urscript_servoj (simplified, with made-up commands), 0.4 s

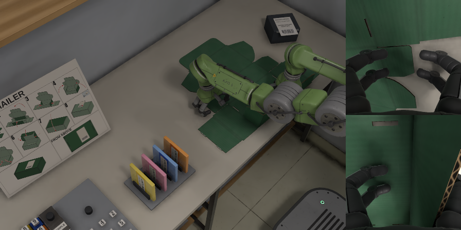R joints -22 0 27 72 44 -124 -114, 462 -39 0, -1 1 -100, -100 0 1, 47, tips 18 -31 130, 18 32 131, -18 32 131, -18 -31 130. L joints 5 43 4 37 49 -108 -73, 626 187 18, -5 -26 -97, 19 95 -26, 48, tips 18 32 131, 18 -32 131, -18 -33 130, -18 32 131. Torso joints 751. Base. Camera 23 961 1237, 44 -41 -80, -68 -73 0
right: servoj([-0.3846, 0.0019, 0.4758, 1.2587, 0.7714, -2.1726, -1.9952])
right: rq_move(159)
right: set_thumb([0.018, -0.031, 0.130])
right: set_index([0.018, 0.032, 0.131])
right: set_middle([-0.018, 0.032, 0.131])
right: set_ring([-0.018, -0.031, 0.130])
left: servoj([0.0941, 0.7537, 0.0716, 0.6424, 0.8515, -1.8777, -1.2796])
left: rq_move(157)
left: set_thumb([0.018, 0.032, 0.131])
left: set_index([0.018, -0.032, 0.131])
left: set_middle([-0.018, -0.033, 0.130])
left: set_ring([-0.018, 0.032, 0.131])
set_torso([0.751])
set_base([0.000, 0.000, 0.0000])

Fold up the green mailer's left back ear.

right: servoj([-0.3801, 0.0344, 0.4475, 1.2070, 0.7733, -2.1624, -2.0048])
right: set_thumb([0.018, -0.031, 0.132])
right: set_middle([-0.018, 0.032, 0.130])
right: set_ring([-0.018, -0.050, 0.137])
left: servoj([0.0909, 0.7905, 0.0437, 0.6083, 0.8339, -1.8425, -1.2992])
left: rq_move(158)
left: set_index([0.018, -0.033, 0.131])
left: set_ring([-0.018, 0.033, 0.132])
set_torso([0.750])
